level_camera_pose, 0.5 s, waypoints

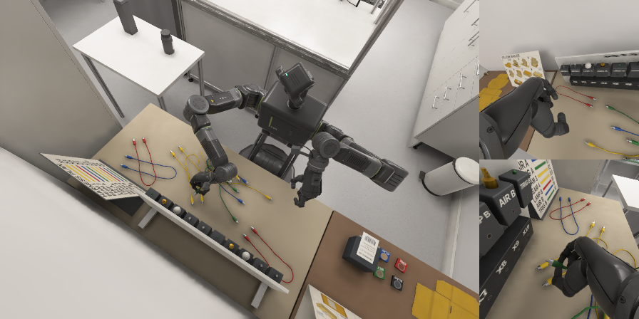R -103 1033 327, -18 89 -42, -80 12 59, 1, tips 18 35 106, 19 57 108, 7 45 63, -10 43 56, -22 41 51. L 270 780 249, -28 96 -2, -7 0 100, 19, tips 17 -23 106, 17 -70 107, 6 -44 74, -10 -40 66, -21 -39 59. Base. Camera 1105, 8 89 44, 100 -9 0
R474758332482589458420512559001t500500500i500500500m500500500r500500500l500500500 L567695312472596498493500600019t500500500i500500500m500500500r500500500l500500500 B500500500

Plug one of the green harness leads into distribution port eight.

R472766313490590457416516552000t503519489i504482488m500499500 Li500499500
